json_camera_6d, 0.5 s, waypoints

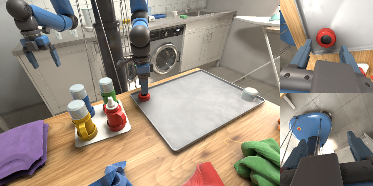R -440 -136 654, 7 81 59, -100 10 -1, 94. L 16 -29 636, 7 80 59, 15 58 -80, 66. Base. Camera 423, -7 -81 -58
{"right": {"position": [-0.440, -0.136, 0.654], "rotation": [0.067, 0.582, -0.811, -0.995, 0.096, -0.013], "gripper": 0.094}, "left": {"position": [0.016, -0.029, 0.636], "rotation": [0.987, -0.142, 0.077, 0.146, 0.577, -0.803], "gripper": 0.066}, "base": [0.000, 0.000, 0.000]}

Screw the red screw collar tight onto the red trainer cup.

{"right": {"position": [-0.440, -0.137, 0.654], "rotation": [0.067, 0.581, -0.811, -0.995, 0.096, -0.013], "gripper": 0.094}, "left": {"position": [0.019, -0.001, 0.658], "rotation": [0.987, -0.138, 0.079, 0.144, 0.570, -0.809], "gripper": 0.066}, "base": [0.000, 0.000, 0.000]}
